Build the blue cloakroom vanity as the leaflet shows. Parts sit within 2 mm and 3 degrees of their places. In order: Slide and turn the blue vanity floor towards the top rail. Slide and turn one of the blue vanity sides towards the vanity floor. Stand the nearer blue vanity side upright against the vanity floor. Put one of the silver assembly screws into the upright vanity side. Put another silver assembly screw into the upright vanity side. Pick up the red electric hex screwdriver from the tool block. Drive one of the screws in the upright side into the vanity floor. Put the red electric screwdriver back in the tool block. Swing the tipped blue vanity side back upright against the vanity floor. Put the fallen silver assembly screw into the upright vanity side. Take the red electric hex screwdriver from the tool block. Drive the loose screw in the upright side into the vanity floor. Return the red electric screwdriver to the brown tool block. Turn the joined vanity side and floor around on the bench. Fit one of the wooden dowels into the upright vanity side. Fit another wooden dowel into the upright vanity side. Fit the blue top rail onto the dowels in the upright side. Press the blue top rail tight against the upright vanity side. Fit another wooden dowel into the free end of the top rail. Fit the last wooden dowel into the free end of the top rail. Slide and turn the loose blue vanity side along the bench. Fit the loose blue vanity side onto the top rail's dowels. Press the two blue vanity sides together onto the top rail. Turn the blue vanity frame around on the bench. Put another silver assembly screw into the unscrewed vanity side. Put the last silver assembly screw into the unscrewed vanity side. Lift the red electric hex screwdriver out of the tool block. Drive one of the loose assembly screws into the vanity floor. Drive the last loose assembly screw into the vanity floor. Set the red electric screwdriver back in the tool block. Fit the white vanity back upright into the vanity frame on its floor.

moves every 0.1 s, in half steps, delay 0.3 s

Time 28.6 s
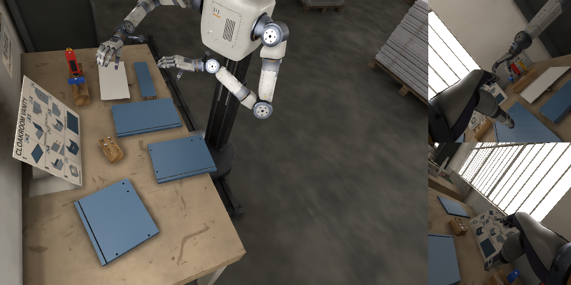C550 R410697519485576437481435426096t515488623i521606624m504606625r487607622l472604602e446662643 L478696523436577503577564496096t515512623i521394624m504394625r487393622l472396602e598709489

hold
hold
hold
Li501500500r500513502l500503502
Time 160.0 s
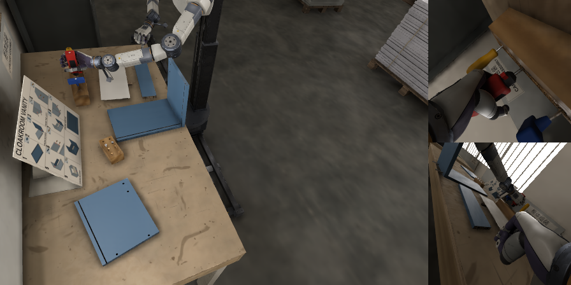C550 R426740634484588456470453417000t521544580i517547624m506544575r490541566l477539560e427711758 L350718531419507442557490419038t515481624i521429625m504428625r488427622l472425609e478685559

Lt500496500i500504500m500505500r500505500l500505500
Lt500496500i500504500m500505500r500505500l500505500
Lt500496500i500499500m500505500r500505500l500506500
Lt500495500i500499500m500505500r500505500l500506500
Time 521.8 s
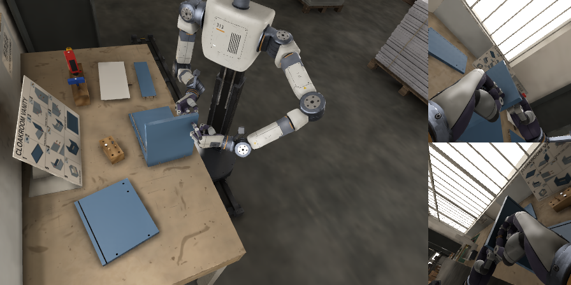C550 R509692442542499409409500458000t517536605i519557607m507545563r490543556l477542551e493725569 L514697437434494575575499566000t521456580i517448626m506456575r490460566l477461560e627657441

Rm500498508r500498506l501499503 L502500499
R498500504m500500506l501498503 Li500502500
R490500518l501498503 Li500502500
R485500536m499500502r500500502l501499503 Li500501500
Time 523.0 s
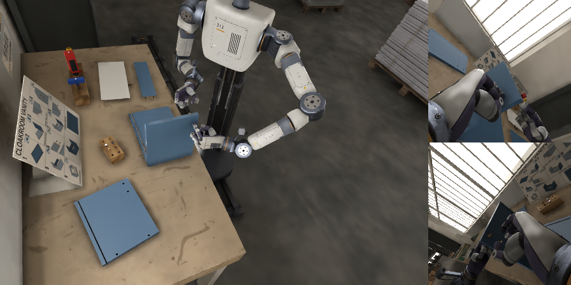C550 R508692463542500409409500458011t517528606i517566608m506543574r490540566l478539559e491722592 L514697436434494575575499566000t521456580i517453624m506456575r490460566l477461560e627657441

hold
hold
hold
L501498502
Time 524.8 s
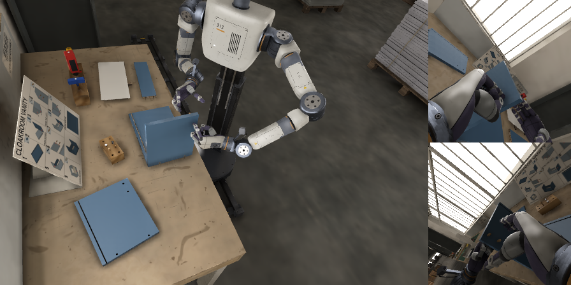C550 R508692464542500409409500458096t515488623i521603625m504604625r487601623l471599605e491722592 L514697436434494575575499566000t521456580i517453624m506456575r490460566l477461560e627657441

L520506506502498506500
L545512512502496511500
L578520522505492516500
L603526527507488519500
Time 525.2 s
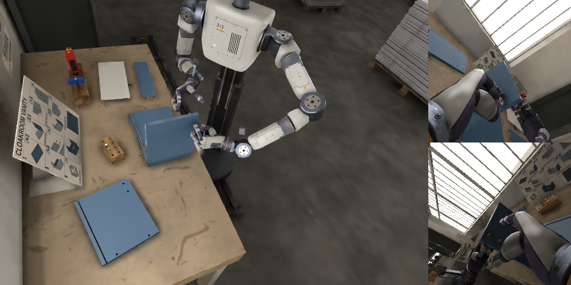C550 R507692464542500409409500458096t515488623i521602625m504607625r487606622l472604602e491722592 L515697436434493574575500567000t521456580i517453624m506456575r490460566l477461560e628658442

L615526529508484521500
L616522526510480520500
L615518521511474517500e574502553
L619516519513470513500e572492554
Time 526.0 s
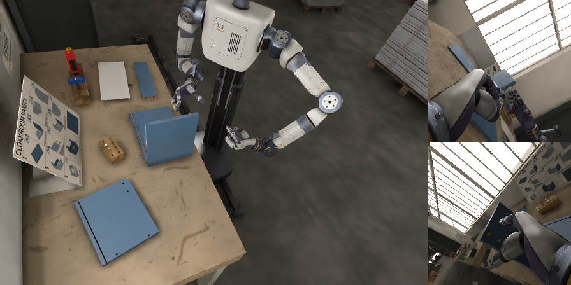C550 R507692464542500409409500458096t515488623i521602625m504607625r487606622l472604602e491722592 L557704444419470551552504585000t521456580i517453624m506456575r490460566l477461560e657662461

L620492514507464493500
L618488515505464490500
L617484516502468485500
L615480517500470481500
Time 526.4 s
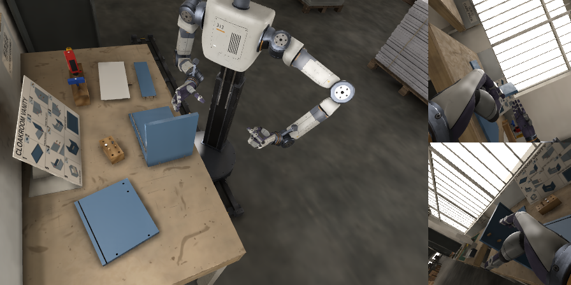C550 R508692464542500409409500458096t515488623i521602625m504607625r487606622l472604602e491722592 L581703445409469526528497596000t521456580i517453624m506456575r490460566l477461560e671653474

L614476515498474478500
L611474517494476475500e526424578
L591476516492482477500e517438568
L567480512494488483500
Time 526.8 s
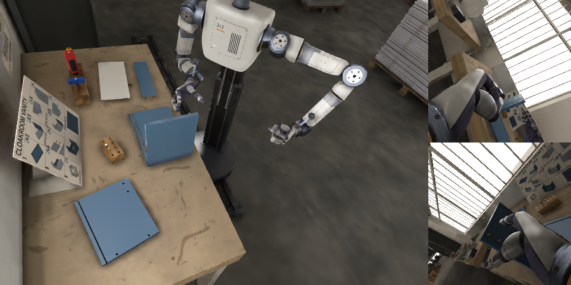C550 R508692464542500409409500458096t515488623i521602625m504607625r487606622l472604602e491722592 L605700447402481505506495600000t521456580i517453624m506456575r490460566l477461560e679637488

L535490506496494490500
L512498500
hold
hold
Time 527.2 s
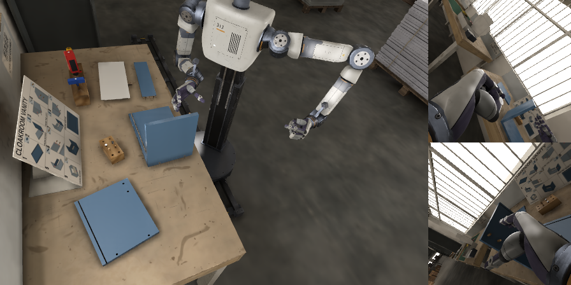C550 R508692464542499409409500458096t515488623i521602625m504607625r487606622l472604602e491722592 L619696450400494496496499600000t521456580i517453624m506456575r490460566l477461560e682627499

hold
hold
hold
hold
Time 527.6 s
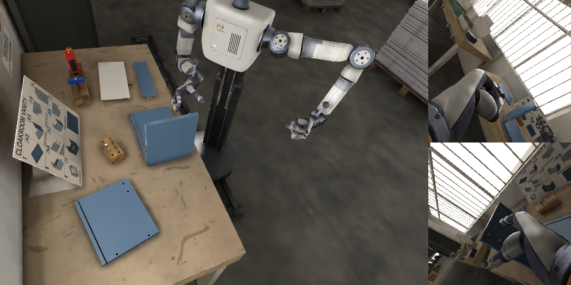C550 R508692464542500409409500458096t515488623i521602625m504607625r487606622l472604602e491722592 L619697449400494496496499600000t521456580i517453624m506456575r490460566l477461560e682627499

hold
B500500497
B500501490
B501502480
B503502469
B504504459
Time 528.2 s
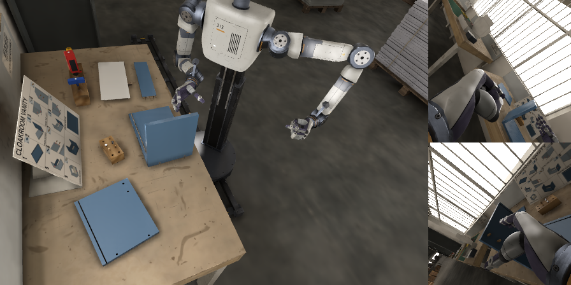C550 R507692464542500409409500458096t515488623i521602625m504607625r487606622l472604602e492722593 L619697449400494496496499600000t521456580i517453624m506456575r490460566l477461560e681627497

L498502497 B503505449
B504506441
B505507433
B505508428
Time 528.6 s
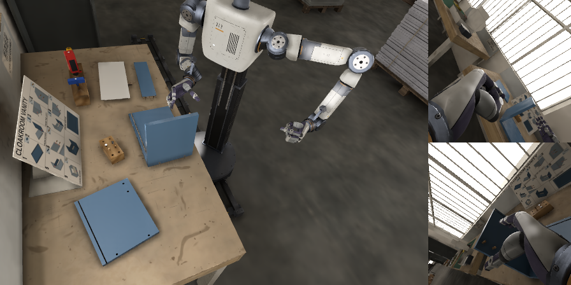C550 R498692468532500405405500468096t515488623i521602625m504607625r487606622l472604602e497722598 L608697442400494506506499600000t521456580i517453624m506456575r490460566l477461560e674627482

B505509424
B504510420
B504510418
B504510418
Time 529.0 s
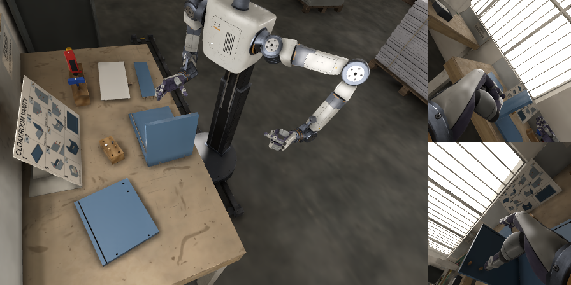C550 R483692478513500401401500487096t515488623i521602625m504607625r487606622l472604602e507722606 L585697431404494526526499597000t521456580i517453624m506456575r490460566l477461560e657627456

B503510419
B502510422
B501509426
B500509431
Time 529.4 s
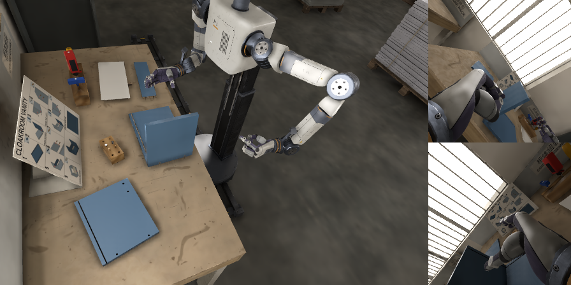C550 R468692494489500401401500511096t515488623i521602625m504607625r487606622l472605602e523722613 L557697424412494548548499588000t521456580i517453624m506456575r490460566l477461560e632627431

B500508438
B500507445
B500505455
B500504465
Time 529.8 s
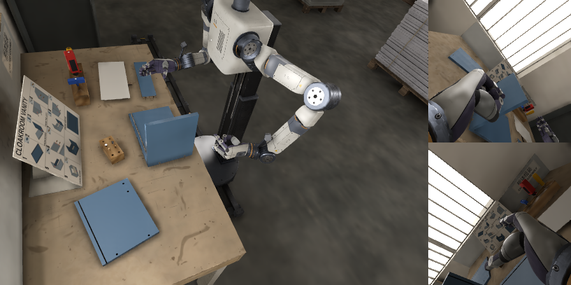C550 R460692512469500405405500531096t515488623i521602625m504607625r487606622l472605602e538722616 L532697424425494565566499576000t521456580i517453624m506456575r490460566l477461560e608627416

B499503476
B499502487
hold
hold
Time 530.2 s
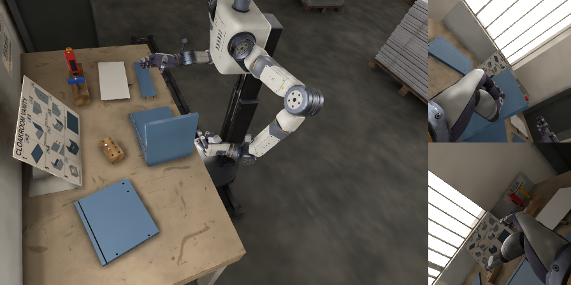C550 R457692523457500410410500543096t515488623i521602625m504607625r487606622l472605602e546722617 L517697427433494574574499567000t521456580i517453624m506456575r490460566l477461560e594627410

hold
hold
hold
hold
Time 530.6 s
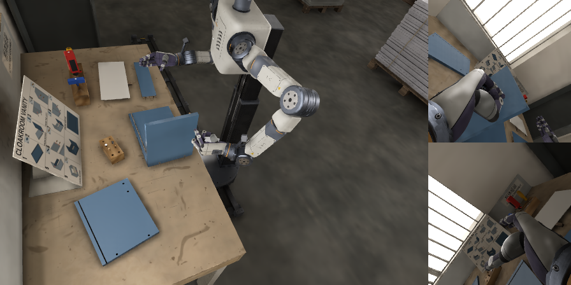C550 R457692524456500410410500544096t515488623i521602625m504607625r487606622l472605602e547722617 L516697428434494575575499566000t521456580i517453624m506456575r490460566l477461560e593627410

hold
hold
R495508508507498500500 L496500517
R494514516516494499500 L493498533500498500500
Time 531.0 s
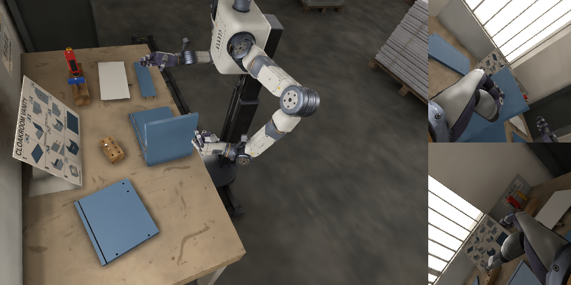C550 R457692524456500410410500544096t515488623i521602625m504607625r487606622l472605602e547722617 L516697428434494575575499566000t521456580i517453624m506456575r490460566l477461560e593627410

R488524529528490499500 L488498541
R485532536534486497500 L486498535
R482536540538486497500 L490500521
R483536537538486497500e419452589
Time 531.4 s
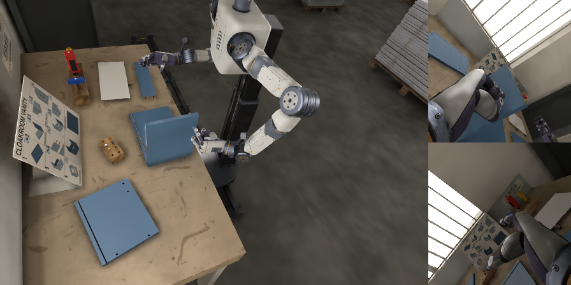C550 R456695526459509409409496541096t515488623i521602625m504607625r487606622l472605602e541721624 L515697432433494574575499567000t521456580i517453624m506456575r490460566l477461560e593627410

R485534536538486497500e421446581
R483534537539484499500e426442573
R483536537538484497500e434442563
R483536537538486497500e438440556
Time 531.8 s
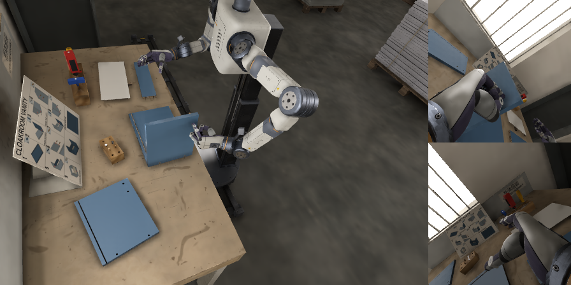C550 R453703534468533411405489530096t515488623i521602625m504607625r487606622l472605602e526712642 L513697435433494574575499567000t521456580i517453624m506456575r490460566l477461560e593628410

R483536537538486497500e443440548
R484536534538486500500e449444539
R485536533538486500500
R485536533538486497500
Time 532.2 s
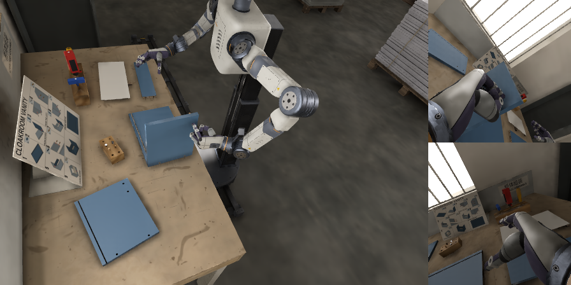C550 R450711542478557421402485516096t515488623i521602625m504607625r487606622l472605602e513700654 L513696435434494574575499567000t521456580i517453624m506456575r490460566l477461560e593628410

R484536534538484497500
R484538534538484497500
R484538534538486497500
R485538533538486497500
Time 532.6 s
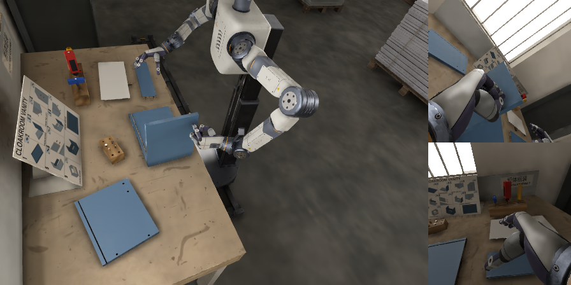C550 R448719549487576436401484502096t515488623i521602625m504607625r487606622l472605602e505690659 L513697435434494574575499567000t521456580i517453624m506456575r490460566l477461560e593628410

R485538533539486499500
R484538531539484499500
R484538531538484497500
R483538532538486497500
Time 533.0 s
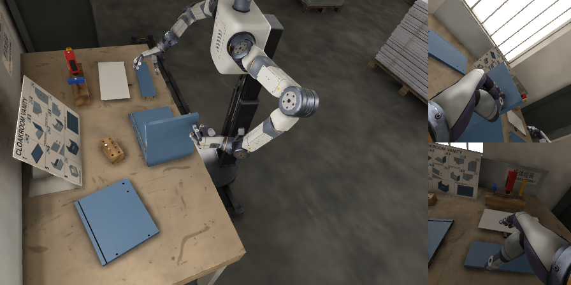C550 R445728557493590458402487488096t515488623i521602625m504607625r487606622l472605602e499684660 L513697435434494574575499567000t521456580i517453624m506456575r490460566l477461560e593628410

R485540533538486497500
R486540530537486498500
R488532526532488499500
R490522518523492499500
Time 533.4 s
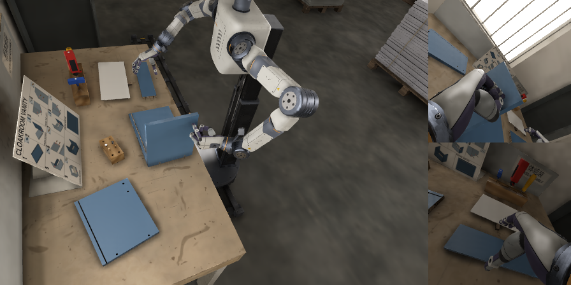C550 R442736565499598483403494475096t515488623i521602625m504607625r487606622l472605602e494683658 L513697435434494574575499567000t521456580i517453624m506456575r490460566l477461560e593628410

R496512509512496500500
R499506503504498500500
hold
hold
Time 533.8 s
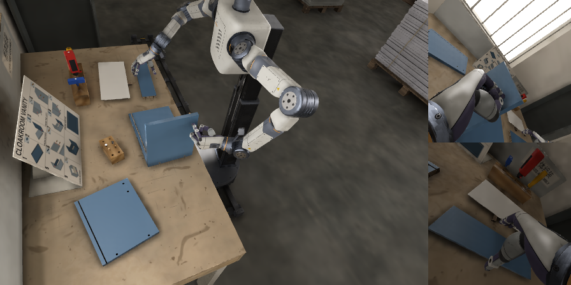C550 R440741569500600500405500468096t515488623i521602625m504607625r487606622l472605602e491683656 L513697435434494574575499567000t521456580i517453624m506456575r490460566l477461560e593628410

hold
hold
hold
R499500498
hold
R499500498
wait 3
R501516502e500500500
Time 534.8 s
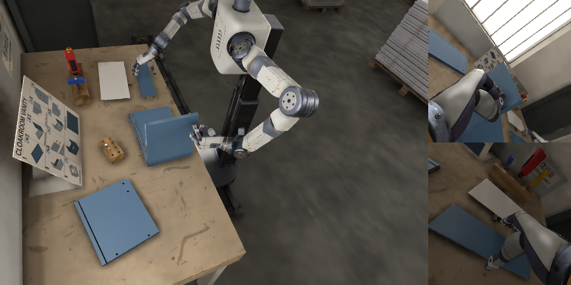C550 R440741569500600500405500468096t515488623i521602625m504607625r487606622l472605602e491683656 L513697435434494574575499567000t521456580i517453624m506456575r490460566l477461560e593628410

R501534502e503506498
R501542502e507512496
R501538502e507514496
R501534502e507512496
R501530502e505510497
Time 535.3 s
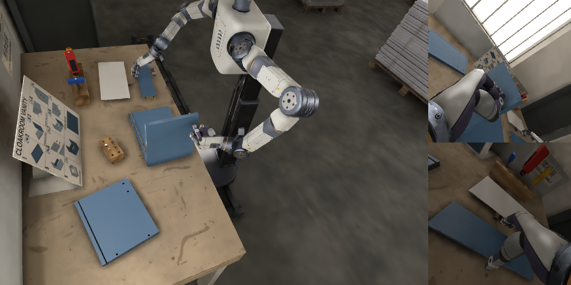C550 R440746569500600500405500468096t515488623i521602625m504607625r487606622l472605602e491684655 L513697435434494574575499567000t521456580i517453624m506456575r490460566l477461560e593628410

R502518499
hold
hold
hold
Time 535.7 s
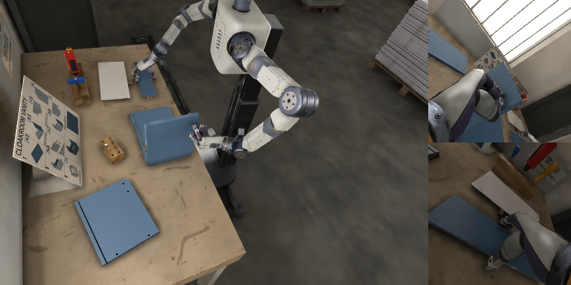C550 R440752570500600500405500468096t515488623i521602625m504607625r487606622l472605602e492687654 L513697435434494574575499567000t521456580i517453624m506456575r490460566l477461560e593628410

Rt500504501i500498500m500495500r500495500l500497502
hold
Rt500508501m500495500r500496500
Ri500504498m500495500r500496500l500497502
Rt500505500i500507498m500495500r500496500l500496502
Rt500504500m500495500r500496500
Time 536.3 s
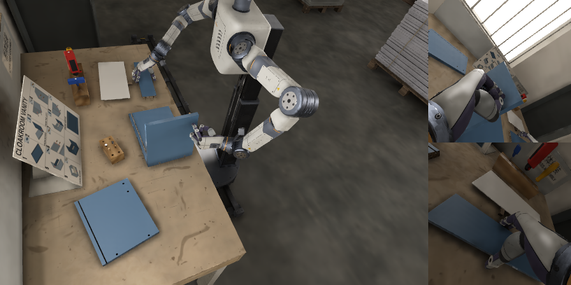C550 R440752570500600500405500468092t515492624i521597627m504602625r487602622l472602604e492687654 L513697435434494574575499567000t521456580i517453624m506456575r490460566l477461560e593628410

Rt500505500m500495500r500496500l500498501
Rt500505500m500495500r500496500l500498501
Rt500505500m500495500r500496500
Rt500501500m500499500r500499500l500497501
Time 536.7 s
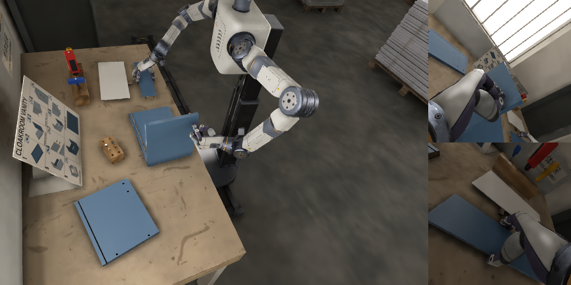C550 R440752570500600500405500468084t515499624i521601626m504596625r488597622l472598606e492687654 L513697435434494574575499567000t521456580i517453624m506456575r490460566l477461560e593628410

Rt500514500i500495501m500496500
Rt501528499i500488503m500493500
Rt501536496i500484503m500489500r500499500
Ri500488502m501488499r500494500
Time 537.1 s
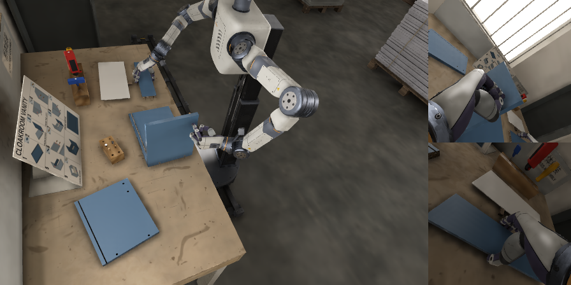C550 R440752570500600500405500468080t515502624i521600626m504594625r488594622l472594607e492687654 L513697435434494574575499567000t521456580i517453624m506456575r490460566l477461560e593628410

Rt501534495i500487502m501486499l500499501
Ri500486502
Rr500493500
hold
R500500500
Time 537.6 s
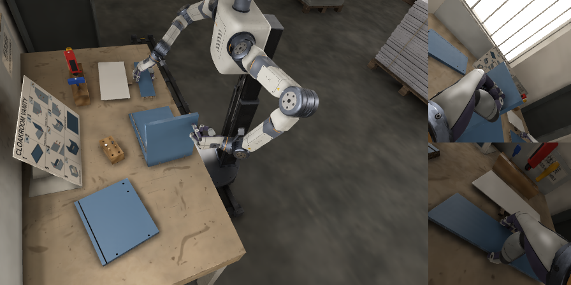C550 R440752570500600500405501468075t516506625i521596627m504594625r487595622l472594608e492687654 L513697435434494574575499567000t521456580i517453624m506456575r490460566l477461560e593628410

R500498500
R500488500
R499472498499500503500
R503452493499500506500
R510440486496500509500t499534495i500487502r501493501
R523440469494498516500
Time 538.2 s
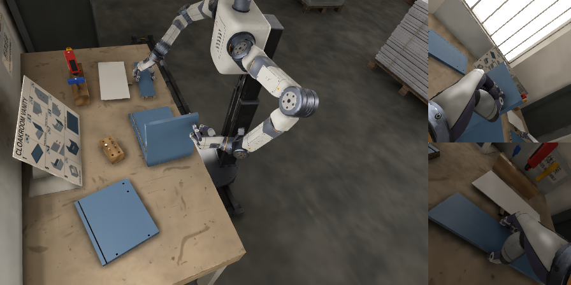C550 R440750570500600500405500468075t517505625i521596627m504594625r487594621l472593608e492686655 L513697435434494574575499567000t521456580i517453624m506456575r490460566l477461560e593628410

R534448452490498525500
R546456438487498532500r501494500
R550460433486498535500e518546472
R550462430485496536500e519550467
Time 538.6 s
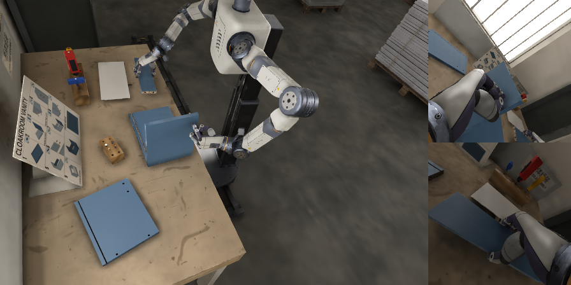C550 R444739564489599496406489467075t517505625i521596627m504594625r488594622l472593608e493687655 L513697435434494574575499567000t521456580i517453624m506456575r490460566l477461560e593628410

R547462432485496536500e523554462
R547464432486496537500e529558456
R547462432486498537500t498534495e527556450
R549462431486498537500
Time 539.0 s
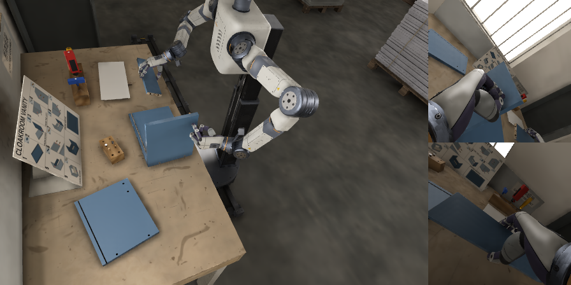C550 R452731550466593486413463468075t517505625i521596627m504594625r488594622l472593608e497697648 L513697435434494574575499567000t521456580i517453624m506456575r490460566l477461560e593628410

R547462432485498536500
R547464432485496536500
R547462432486496537500e522540441
R547464432486496537500e518536439
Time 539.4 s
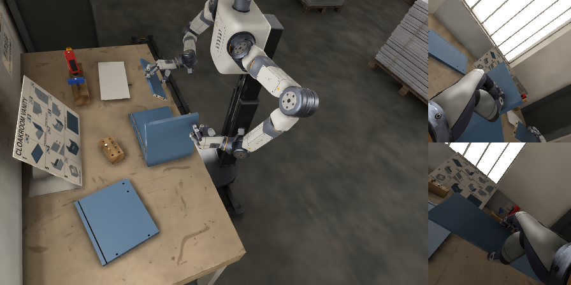C550 R461723536444579476426439472075t516505625i521596627m504594625r488594622l472593608e503708638 L513697435434494574575499567000t521456580i517453624m506456575r490460566l477461560e593628410

R547464432485496536500e514532437
R546464431485496536500e515530434
R544464432486498537500e509524433
R546464431486498537500e507520429
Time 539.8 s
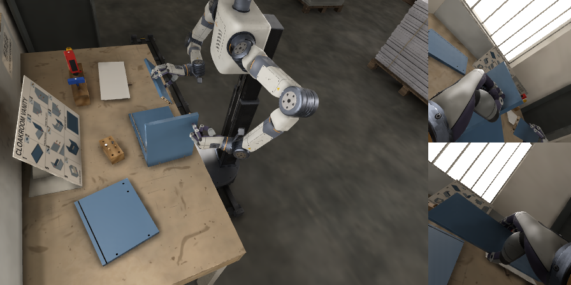C550 R470716521427560468444420477075t516505625i521596627m504594625r488594622l472593608e507716625 L513697435434494574575499567000t521456580i517453624m506456575r490460566l477461560e593628410

R546464431485496536500e503516430
R546464431485496536500e499514427
R544466432486496537500
R544466432486496537500
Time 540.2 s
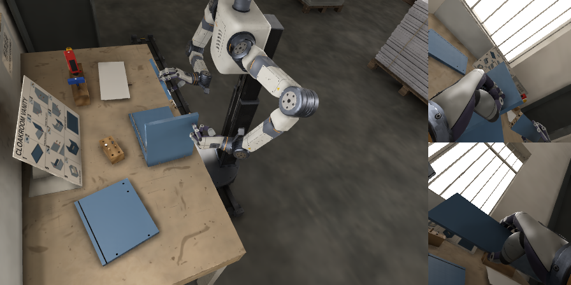C550 R478707507415536462467407485075t516505625i521596627m504594625r488594622l472593608e509720611 L513697435434494574575499567000t521456580i517453624m506456575r490460566l477461560e593628410

R543468433486496535500
R538474436488498526500
R531480445493498519500
R522490460496498509500
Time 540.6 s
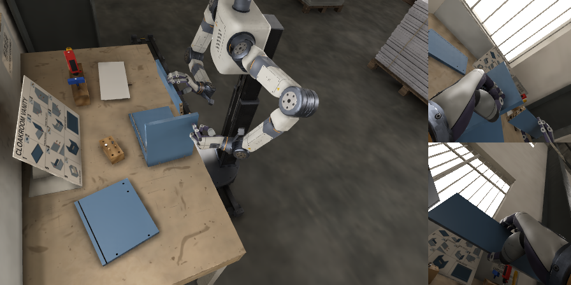C550 R487700493410510457492400494075t516505625i521596627m504594625r488594622l472593608e509722596 L513697435434494574575499567000t521456580i517453624m506456575r490460566l477461560e593628410

R513496475 L500500500
R506498487
R502498496t498534495i500488501
hold
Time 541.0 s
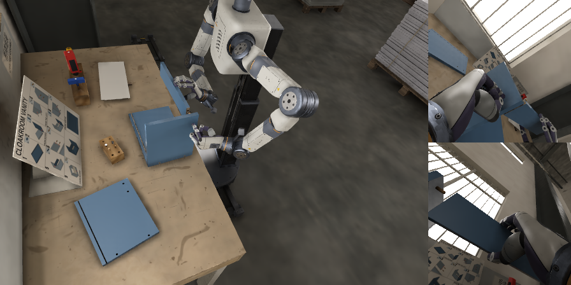C550 R492697484410500456501400498075t516505625i521596627m504594625r488594622l472593608e510721586 L513697435433494574575499567000t521456580i517453624m506456575r490460566l477461560e593628410

hold
hold
R502500499
R502500496 L499500503
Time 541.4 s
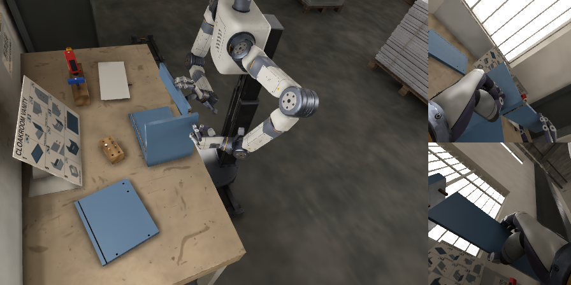C550 R492697483410500456501400498074t515505625i521595627m504594625r488594622l472593608e510721585 L513697435434494574575499567000t521456580i517453624m506456575r490460566l477461560e593628410

R506500494 L499500506
R506500491498502501500e516502492 L499500506
R508500490e523504492 L499500506
R506500491e523504495 L499500506
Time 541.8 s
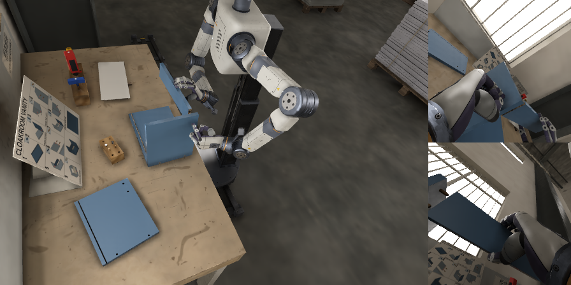C550 R492697483410500456501400498074t515505625i521595627m504594625r488594622l472593608e510721584 L513697435434494574575499567000t521456580i517453624m506456575r490460566l477461560e593628410

R506498494e514504496
R504498495 L499500503
R504498495 L499500503
R503500493 L499500503
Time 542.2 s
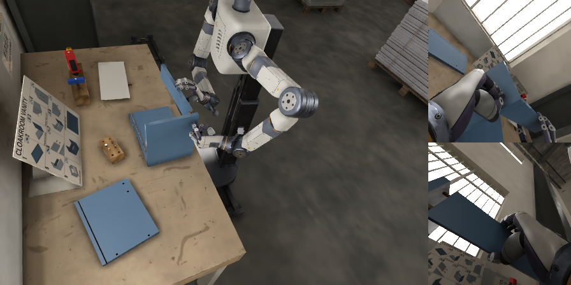C550 R493697481410500457501400499074t515505625i521595627m504594625r488594622l472593608e515722583 L513697436434494574575499567000t521456580i517453624m506456575r490460566l477461560e592628409

R505500492t501534495i501490501r500493501 L499500506
R505500492 L497500507
R506498491
hold
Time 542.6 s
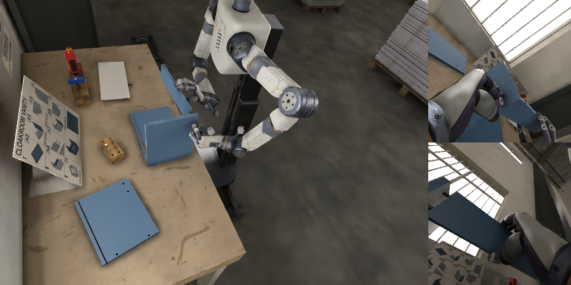C550 R493697481409500458501400499074t514505624i520595627m503594625r487594622l472593608e515722582 L513697436433494574574499567000t521456580i517452624m506456575r490460566l477461560e592628409

hold
Rt504535495i501491502r501494500
hold
hold
R503498498
